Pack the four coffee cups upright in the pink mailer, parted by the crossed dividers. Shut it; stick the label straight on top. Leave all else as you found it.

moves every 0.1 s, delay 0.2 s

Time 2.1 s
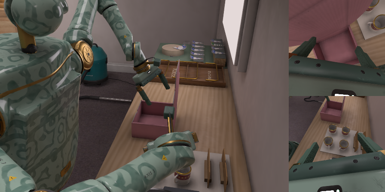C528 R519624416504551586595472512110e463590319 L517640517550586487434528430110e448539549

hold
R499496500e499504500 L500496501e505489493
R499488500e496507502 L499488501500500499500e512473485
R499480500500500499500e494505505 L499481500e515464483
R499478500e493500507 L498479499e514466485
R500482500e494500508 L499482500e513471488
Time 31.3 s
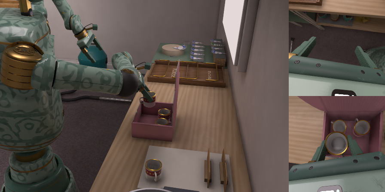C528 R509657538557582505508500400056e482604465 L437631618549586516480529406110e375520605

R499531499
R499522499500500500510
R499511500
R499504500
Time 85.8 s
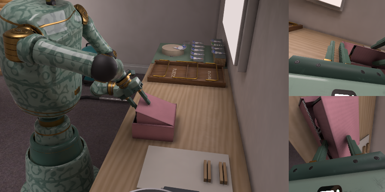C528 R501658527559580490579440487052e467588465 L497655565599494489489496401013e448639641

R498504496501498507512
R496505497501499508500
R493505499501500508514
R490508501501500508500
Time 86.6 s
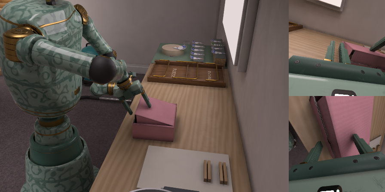C528 R496664527546589493588454487086e466589463 L497655565599494489489496401013e448639641

R498513500
R498512500
R499510500
R499506500
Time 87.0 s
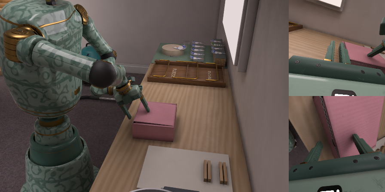C528 R496670527546589493588454487085e466593464 L497655565599494489489496401013e448639641

R499503500
hold
hold
R494490494500500501500 L505498499503505505487
R489480485500501500500 L510496497506511509500
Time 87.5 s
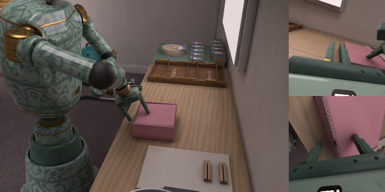C528 R496671527547588493587453487086e465594464 L497655565599494489489496401013e448639641

R493482468499501497500 L511495496508514510500e524471520
R498492452497501495460 L510496496508514510500e523469519
R501497444497502494460 L510496496508513510500e520469518
R502498443497501494460 L509496497508513510500
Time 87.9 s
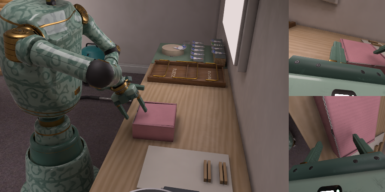C528 R493665517549587492586450487085e461589452 L501654564596508474473503404000e457627649

R502498443497501493477 L509496498508513510500
R503497443497501492500 L509495498508513510500
R503496444497500490500 L509496497508514510500
R504496445498500489500 L508496497508514510500
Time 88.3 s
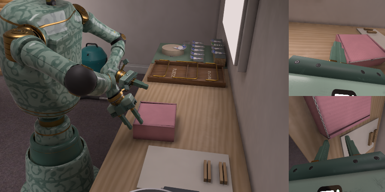C528 R494664492557581488580441488045e448587433 L506652563587526458455508411000e464614656

R505496445498499489500 L508496498508513510500
R506495444498499488500 L508496499508513511500
R506494446499499487500 L508496499508513511500
R506494446499498486500 L508496499508513510500
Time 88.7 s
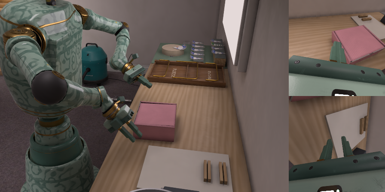C528 R496663467570570486570429490026e429585419 L510651562572544446436510423000e468599660

R506494446499498486500e453504485 L507496499508513510500
R506494444498498485500 L507496499508514511500
R506493445498497485500 L506496499508514511500
R506493445499497485500 L507495500508512510500
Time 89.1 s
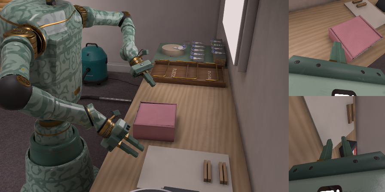C528 R499660443583554487554416493026e409586412 L513649562552561440421507439000e473584659

R506493446499498486500 L505496501505507506500
R505493446499498486500 L502498501
R505493447498497486500
R504494451498497487500
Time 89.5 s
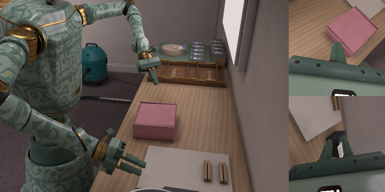C528 R502658419593535489535406496026e401587411 L516647562536571439413502451000e477571655

R503496471500498492500
R501497491
R500498501500500499500
R500499501
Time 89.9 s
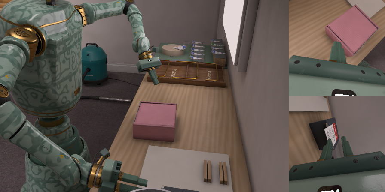C528 R503656402597521491521402498026e402590411 L516647561536571439413502451000e477571654

hold
R500501500500500499500
R499509499499500493500
R499518497499501487500e522524509
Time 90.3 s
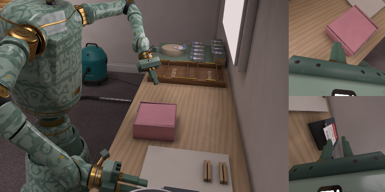C528 R503656402598520491520402498026e402590412 L516647562536571439413502451000e477571654

R500521497499501486500
R503517498499500489500
R508510499499500494500
R513503499
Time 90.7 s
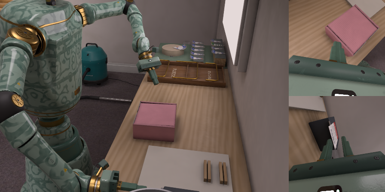C528 R503663401599504490504400500026e411602416 L516648562536571439413502451000e477571654

R515500498
R514499498
R508499499 L500499500
hold
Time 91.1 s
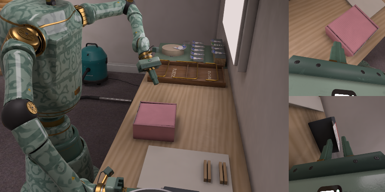C528 R509665400600500490500400500026e416605419 L516647562536571439413502451000e477571654

hold
R500500500500500500474
hold
hold
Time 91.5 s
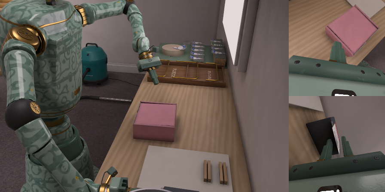C528 R510665400600500490500400500026e416605419 L516647562536571439413502451000e477571654

hold
hold
hold
R499494501
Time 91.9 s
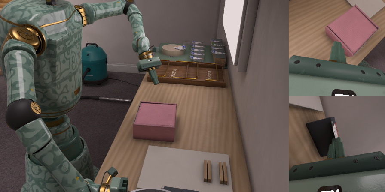C528 R511665400600500490500400500000e416605419 L516647562536571439413502451000e477571654

R498487501
R493478503
R489473507
R492475521
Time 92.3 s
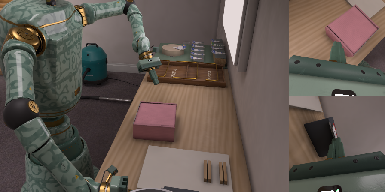C528 R510661400600500490500400500000e413601416 L516647562536571439413502451000e477571654

R496480535500500501500
R498484545500499502500
R499488549500499502500e498492498
R500489551501499502500
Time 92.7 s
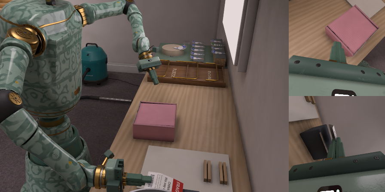C528 R507652411599502490502400500000e406594413 L516647562536571439413502451000e477571654

R501490552501499503500
R501490551
R501490552500499502500
R501492551500499503500e517505505
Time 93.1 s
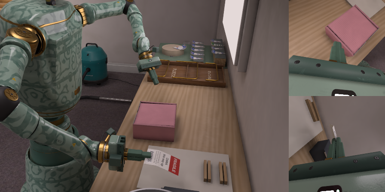C528 R507647434599506491506400499000e408593413 L516647562536571439413502451000e477571654

R500493551501499503500e521507507
R500495552501499504500
R501497552501499504500
R501499553501499504500
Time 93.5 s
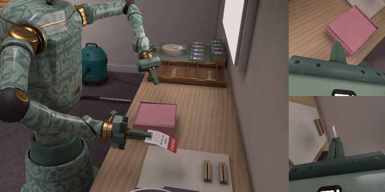C528 R507644456599511492511401498000e416597416 L516647562536571439413502451000e477571654

R500501553501499505500
R500501552501499505500e531517522
R500501552501499505500
R500501553501498505500
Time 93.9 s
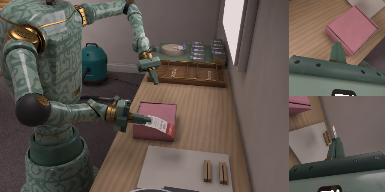C528 R508644480598518494518402497000e428605424 L516647562536571439413502451000e477571654

R500502552501499506500
R500502552501499506500
R500502552501499505500
R500501552501499505500
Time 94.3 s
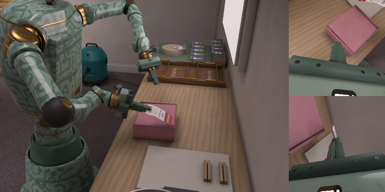C528 R508645503596526496526404497000e440615439 L516647562536571439413502451000e477571654

R500501548501499505500
R499501530500499503500
R499500510
hold
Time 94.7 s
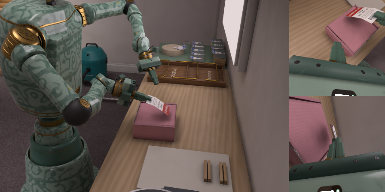C528 R508646524594534497534406496000e447622454 L516647562536571439413502451000e477571654

hold
hold
hold
R498510500501500504500 L505504479501502500500
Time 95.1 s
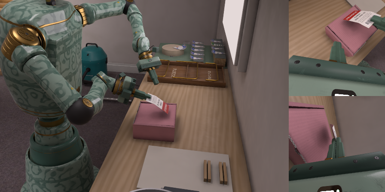C528 R508646525594534498534406496000e447622454 L516647562536571439413502451000e477571654

R496521500501500508500 L510508458502503501500
R496525499501500508500 L512509448503503501500
R496521499501500506500 L511508450503503501500
R496516501501500504500 L511509451503503501500
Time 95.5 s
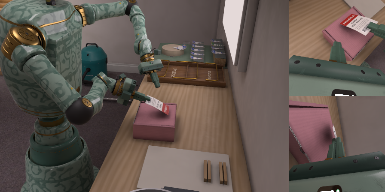C528 R507652525591541498540409495000e446623455 L519650550533572440412502453000e486571640

R497513500e500500501 L510511454503503501500
R497512500 L507517462
R497511500 L503521471501501500500
R498507501 L500522482
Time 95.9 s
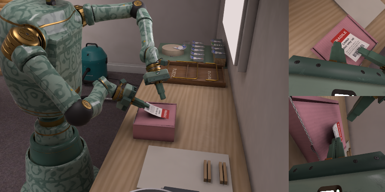C528 R506659525589545498545411494000e446624455 L524655529529575441409502458000e492571617

L500519490
R499500501 L500515495
L500512499
L499507500
